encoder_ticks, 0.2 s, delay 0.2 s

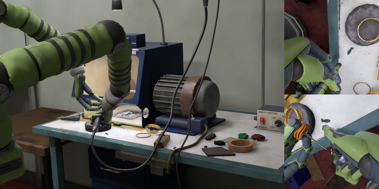R joints 7 70 21 75 3 33 54, 698 74 90, -29 91 -28, 48 -11 -87, 0, tips 73 113 91, 22 34 57, 5 35 55. L joints -14 62 -16 67 18 52 117, 793 52 143, 35 -75 -56, 41 -42 81, 3, tips 15 -29 147, 23 -41 143, 6 -53 143. Torso joints 492. Camera -623 -1242 565, 78 60 -20, 60 -80 -4
2131,2846,2289,2897,2078,2427,2661,0,73,113,91,22,34,57,5,35,55,1893,2749,1862,2806,2258,2643,3381,3,15,-29,147,23,-41,143,6,-53,143,492

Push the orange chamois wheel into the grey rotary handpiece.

2183,2885,2353,2867,2103,2476,2608,0,73,112,91,22,42,56,5,37,53,1892,2748,1862,2807,2258,2642,3380,0,15,-31,147,23,-40,142,6,-52,143,492
